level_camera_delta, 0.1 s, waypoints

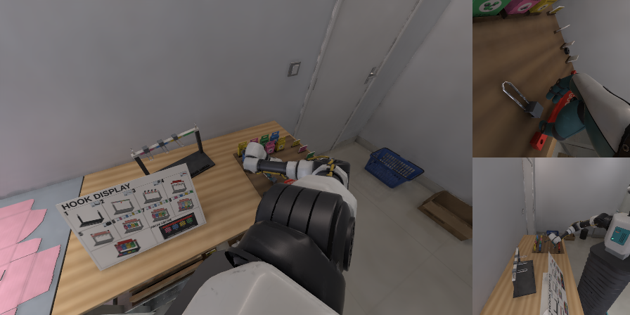R 204 670 512, 25 91 -34, 80 0 60, 41, tips 15 18 124, 23 75 125, 6 75 125, -10 40 66, -21 40 60. Base. Head -56 46. Camera 732, 0 72 69, 100 0 0

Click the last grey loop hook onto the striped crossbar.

R500515500500500500501t500500500i500499500m500500500r500500500l500500500 B500500500 E500500
